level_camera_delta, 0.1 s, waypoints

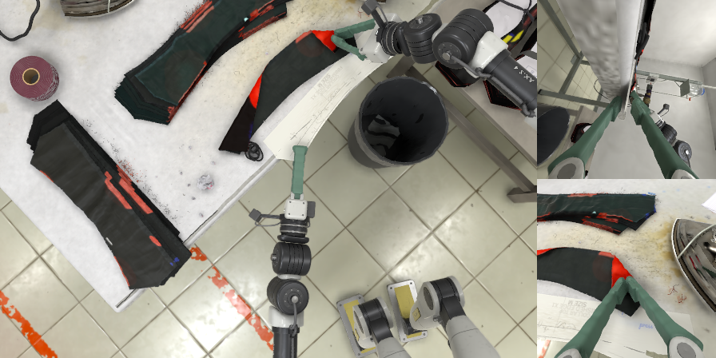R 171 1102 427, -57 76 30, 47 0 88, 0. L 75 1118 152, 9 11 99, 1 -99 11, 18. Camera 1881, 0 100 8, 100 0 0

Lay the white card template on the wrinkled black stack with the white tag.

R500503500500500500500 L501500500501501500500
